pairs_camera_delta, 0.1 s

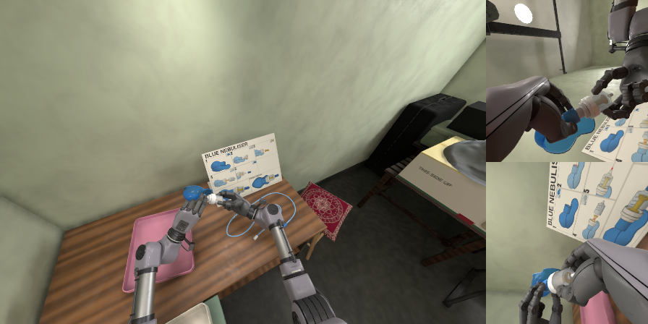R -101 160 692, -91 -13 -40, -33 -40 86, 27, tips 15 26 124, 22 68 125, 5 67 125, -12 43 56, -28 40 51. L -168 148 655, 22 -69 69, -55 49 67, 22, tips 15 -27 124, 22 -64 126, 5 -64 125, -12 -43 56, -28 -40 51. Base. Head -13 44. Camera 786, 0 -72 -70

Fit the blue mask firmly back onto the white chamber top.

R: position x=+0 y=-1 z=+0 grip=-15 thumb thumb_x=+5 thumb_y=+42 thumb_z=-20 index index_x=-2 index_y=-22 index_z=-8 middle middle_x=+0 middle_y=-21 middle_z=-10 ring ring_x=+0 ring_y=+0 ring_z=+0 little little_x=+0 little_y=+0 little_z=+0 | L: position x=+0 y=+0 z=+0 rotation rx=+0.0 ry=+0.2 rz=+0.1 grip=-15 thumb thumb_x=+7 thumb_y=-41 thumb_z=-20 index index_x=-2 index_y=+26 index_z=-11 middle middle_x=+0 middle_y=+14 middle_z=-6 ring ring_x=+0 ring_y=+0 ring_z=+0 little little_x=+0 little_y=+1 little_z=+1 | base forward=+0 left=+0 turn_left=+0.0 | head pan=+0.1 tilt=+0.0
